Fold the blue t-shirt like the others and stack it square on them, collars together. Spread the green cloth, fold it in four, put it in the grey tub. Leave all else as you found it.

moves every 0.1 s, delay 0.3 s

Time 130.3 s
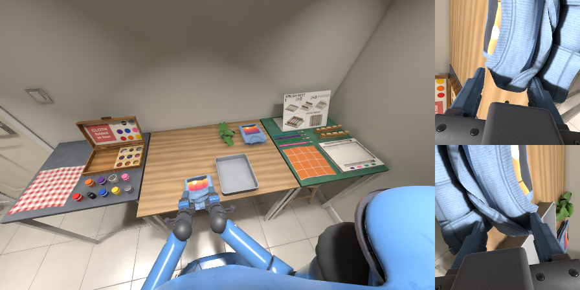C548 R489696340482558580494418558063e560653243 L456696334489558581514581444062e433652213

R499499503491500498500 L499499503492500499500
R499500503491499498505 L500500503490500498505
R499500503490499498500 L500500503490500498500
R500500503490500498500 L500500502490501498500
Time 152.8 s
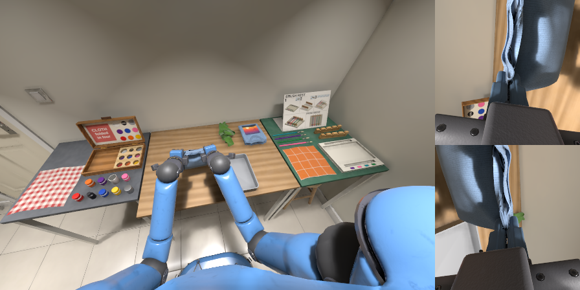C548 R483642374472557577480418553007e535652272 L454642369500557582500582443007e444652255

hold
hold
hold
hold
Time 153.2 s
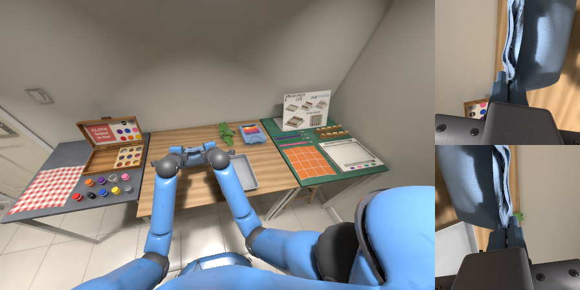C548 R483639376472557577480418554007e534651275 L453639371500557582500582443007e445652258

hold
hold
hold
hold
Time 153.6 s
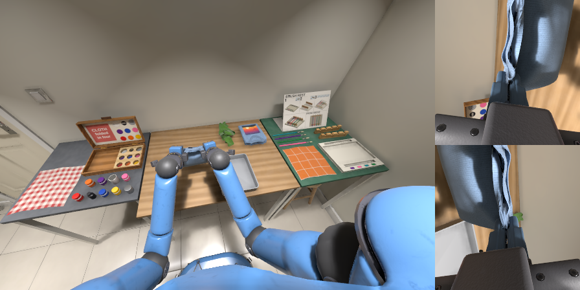C548 R483639376472557577480418554007e534651275 L453639371500557582500582443007e445652258

hold
hold
hold
hold
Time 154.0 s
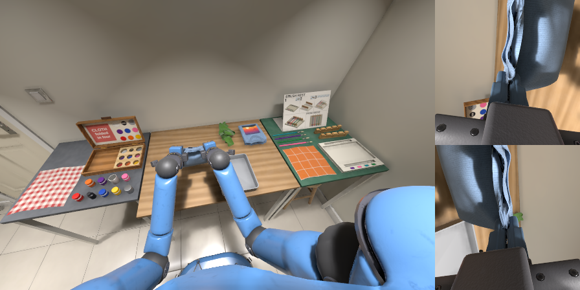C548 R483639376472557577480418554007e534651275 L453639371500557582500582443007e445652258

hold
hold
B504498498
B508495495
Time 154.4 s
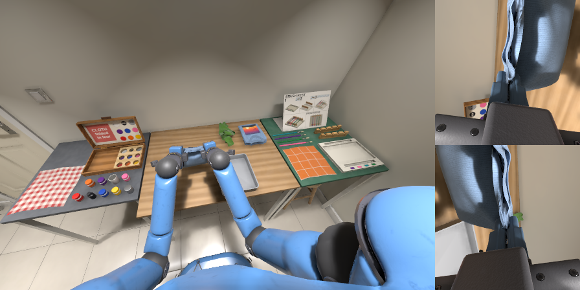C548 R483639376472557577480418554007e534651275 L453639371500557582500582443007e445652258

B513492493
B517490491
B521488489
B524487487
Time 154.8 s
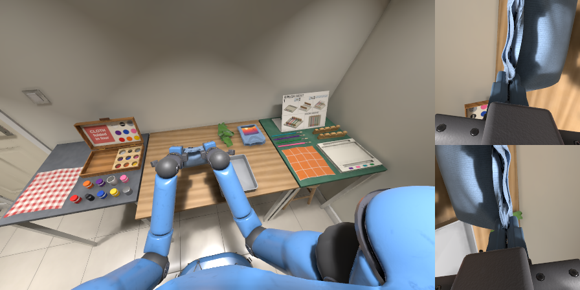C547 R483639376472557577480418553007e534651275 L454639371500557582501582443007e445652258

B526485485
B529483484
B532481483
B534480482
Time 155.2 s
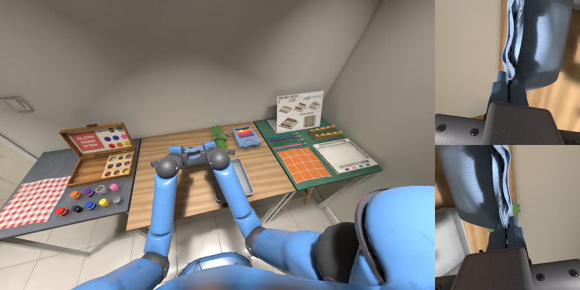C548 R483639376472557577480418554007e533651274 L453639371500557582500582443007e444652256

B535479480
L500500501 B536479480
B537479480
B537479480
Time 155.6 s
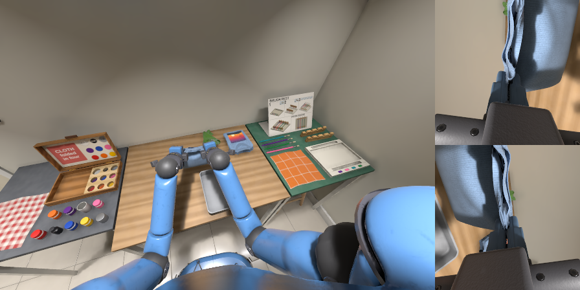C548 R483639376472557577480418554007e533651273 L453639371500557582500582443007e444652256

B536478480
B535479480
B534480481
B532481482
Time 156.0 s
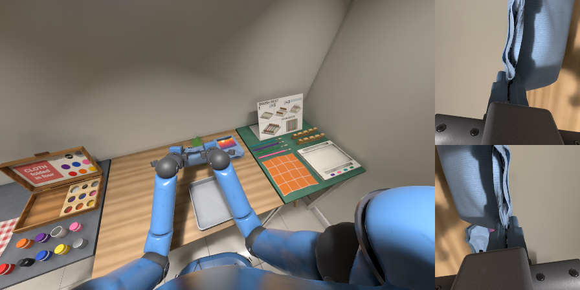C548 R483639376472557577480418554007e533651273 L453639371500557582501582443007e444652255

B530482484
B527484485
B524486486
B521488488
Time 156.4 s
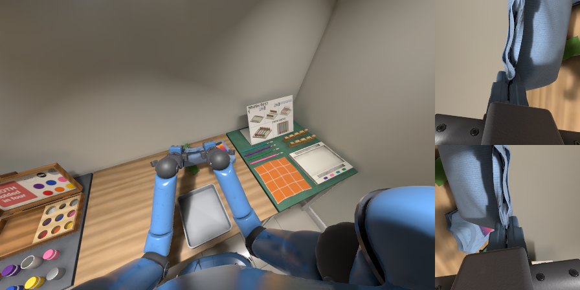C548 R483640376472557577480418554007e533651273 L453639371500558582500582442007e444652255

B518491491
B514493493
B509495495
B505497497
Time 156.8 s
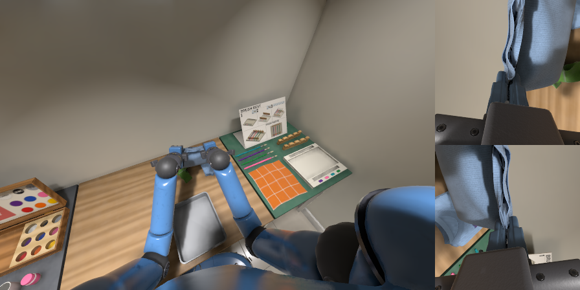C548 R483640376472557577480418554007e533651274 L453639371500558582500582442007e444652256

hold
hold
hold
hold
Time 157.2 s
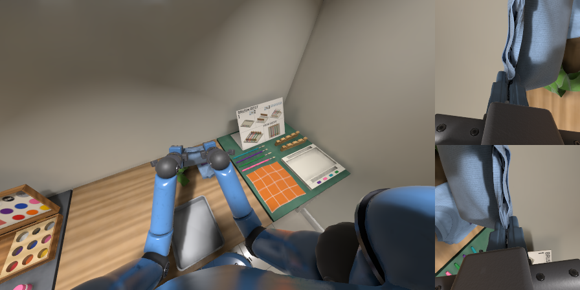C548 R483640376472557577480418554007e534651274 L453639371500558582501582442007e444652257

hold
hold
hold
hold
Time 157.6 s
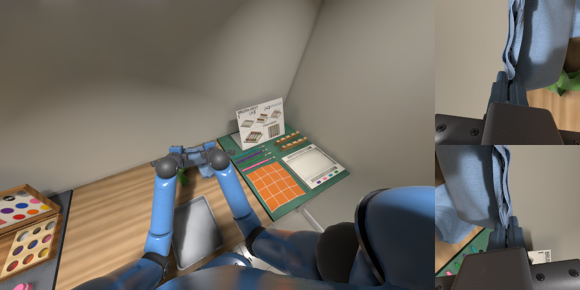C547 R483639376472557577480418554007e534651275 L453639371500557582501582443007e445652258

hold
hold
hold
hold
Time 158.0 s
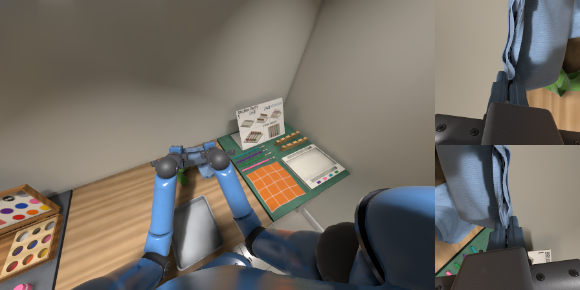C548 R483639376472557577480418554007e534651275 L453639371500557582501582443007e445652258

hold
hold
hold
hold
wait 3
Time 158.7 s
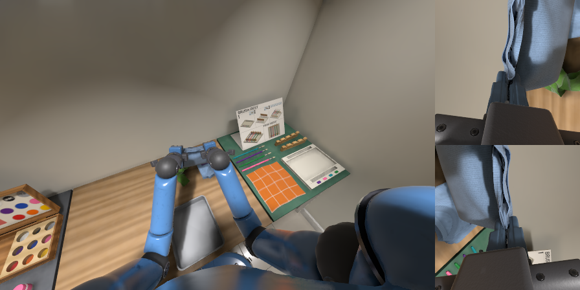C548 R483639376472557577480418554007e534651275 L453639371500557582501582443007e445652258

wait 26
R500500503 L501500502
R501500508500499500500 L501500506500499500500
R502500514500497500500 L502500511500497500500
R502500520500497500500 L504500515500497500500
R502500526500496500500 L505500519500496501500
R503501528500495500500 L505501521500495500500
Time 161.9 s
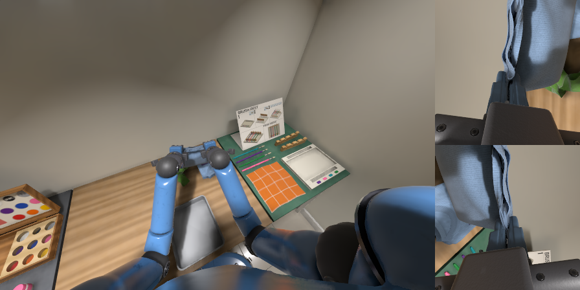C548 R483639378471557577480418553007e534651276 L453639372499557582501582443007e445651259

R503501527500495500500 L505502521500495500500
R502501526500496500500 L505502520500496500500
R502502525500496500500 L504501518500496500500
R503502523500495500500 L504502518500495500500
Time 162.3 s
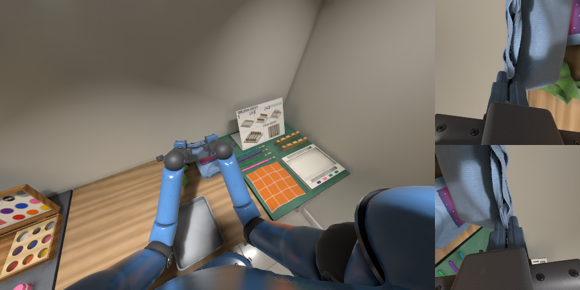C548 R484640388467557575476418552007e533649283 L455640380494557582505582443007e447649266

R503502521500495500500 L504502517500495500500
R503502521500495500500 L504502516500495500500
R502503519500495500500 L504503515499495500500
R502503518500495500500 L503503514499495500500
